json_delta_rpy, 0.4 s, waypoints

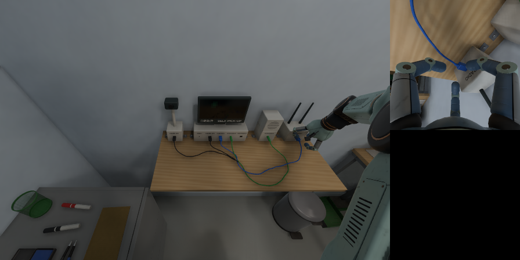R 530 -322 63, 31 1 -95, 95 2 31, 46, tips 0 -27 131, 27 16 133, -30 19 134. Base. Head 0 44. Camera 55 210 591, 72 0 -70, 0 -100 0

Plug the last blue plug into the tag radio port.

{"arm": {"position": {"x": -50.2, "y": -0.1, "z": 56.9}, "rotation": {"roll": -0.1, "pitch": 9.0, "yaw": -0.7}, "grip": 0.36, "thumb": {"thumb_x": 0.0, "thumb_y": -6.6, "thumb_z": 1.8}, "index": {"index_x": 2.0, "index_y": 1.3, "index_z": 0.1}, "middle": {"middle_x": 1.3, "middle_y": -1.5, "middle_z": 0.3}}, "base": {"forward": -0.2, "left": 0.0, "turn_left": 0.0}}
